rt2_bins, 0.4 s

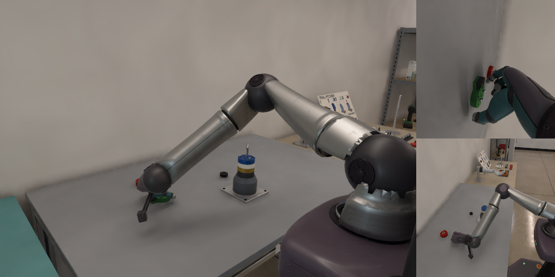R 670 48 24, 25 -75 -62, 95 32 0, 52, tips 15 1 124, 15 92 125, 6 43 74, -10 40 66, -21 39 59. Base. Camera -103 546 500, 71 -64 -30, -67 -75 3

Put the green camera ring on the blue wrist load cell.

0 128 128 125 128 128 128 118 128 128 128 128 128 128 128 128 128 128 128 128 128 128 128 128 128 128
